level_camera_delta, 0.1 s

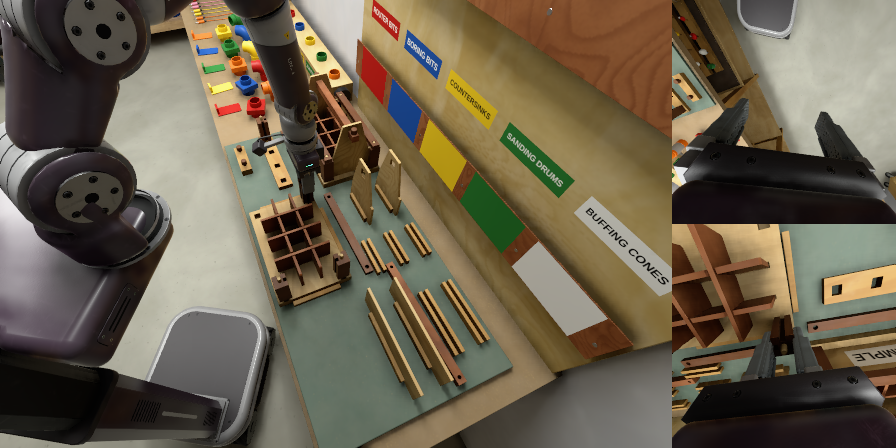R -74 584 509, 0 100 0, -39 0 92, 27. L -613 379 595, 0 100 0, -99 0 13, 94. Base. Camera 679, 0 83 55, 100 0 0

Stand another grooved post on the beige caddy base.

R500505500500500500489 L500500500 B500500500
